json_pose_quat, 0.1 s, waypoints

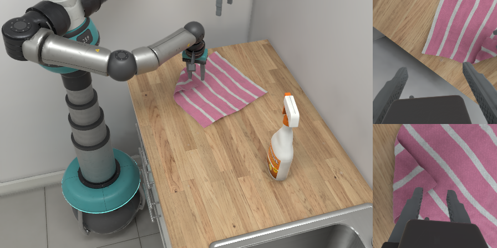R 377 214 64, -6 23 -97, 96 29 1, 34. L 383 402 252, 0 0 -100, 0 -100 0, 80. Camera 914 -816 1043, -34 60 -73, 87 49 1
{"right": {"position": [0.377, 0.214, 0.064], "rotation": [0.092, -0.591, -0.798, -0.076], "gripper": 0.034}, "left": {"position": [0.383, 0.402, 0.252], "rotation": [0.000, 1.000, 0.001, 0.000], "gripper": 0.080}}

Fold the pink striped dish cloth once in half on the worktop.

{"right": {"position": [0.375, 0.219, 0.049], "rotation": [0.092, -0.595, -0.795, -0.074]}}
